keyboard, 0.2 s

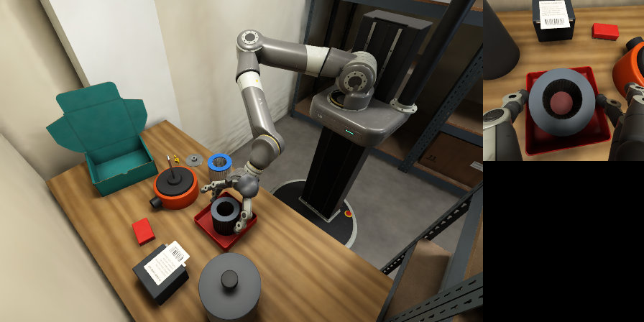R -52 732 459, -50 78 -37, -60 -1 80, 126, tips 0 -77 176, 30 113 166, 0 73 178, -30 117 163. Base. Camera 811, 0 72 70, 100 -1 0

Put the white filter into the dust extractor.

> x1 thumb 0 1 0 index 0 5 -3 ring 0 2 -2
